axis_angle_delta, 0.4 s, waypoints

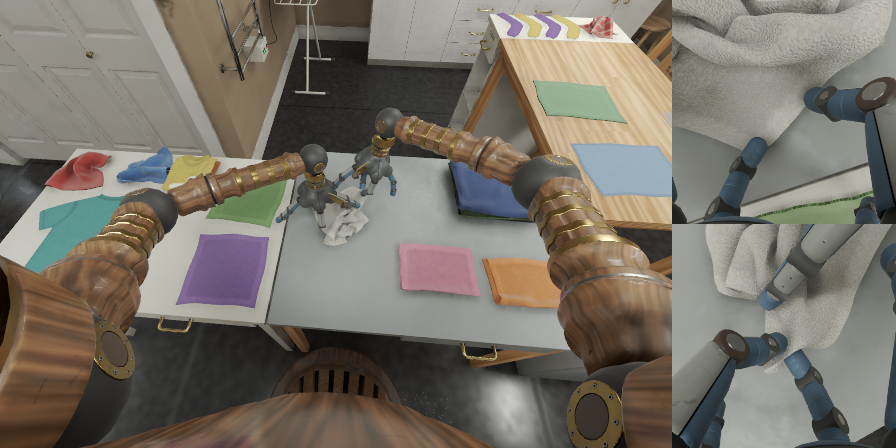R 749 -39 874, -10 18 -98, 98 17 -7, 1, tips 0 -9 178, 115 0 177, 1 12 178, -115 0 177. L 661 118 826, 0 0 -100, -95 -30 0, 58, tips 0 39 179, 146 0 157, 0 -39 179, -144 0 160. Base. Head 5 58. Camera 108 6 1672, 52 5 -85, 9 -100 0

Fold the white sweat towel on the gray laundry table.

right position: -0.1 -0.1 0.1; gripper: 0.0; thumb: 0.0 3.0 -2.3; index: 0.1 0.0 -0.1; middle: -0.1 -4.4 -3.6; ring: 0.0 0.0 0.0
left position: 0.0 -0.1 -0.2; rotation: 0.10 -0.98 -0.17 0.1; gripper: 5.8; thumb: 0.0 0.0 0.0; index: -0.1 0.0 0.1; middle: 0.0 0.0 0.0; ring: -0.3 0.0 -0.3
base: 0.0 0.0 0.0
head: -0.1 0.0
